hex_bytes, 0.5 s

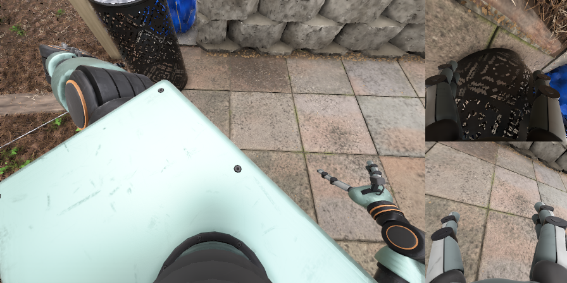R 480 515 90, 15 59 80, 94 -34 8, 126, tips 0 -75 146, 12 74 147, -12 74 147. L -500 642 654, 22 85 47, -40 -36 84, 126, tips 0 75 146, 12 -74 146, -12 -74 147. Head 48 69. Camera 749, 0 93 36, 100 0 0

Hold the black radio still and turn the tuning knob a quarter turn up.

80080080080080080000080080080080080080080080080077780D84A7F27D37FE000800800800800800800800800800800800
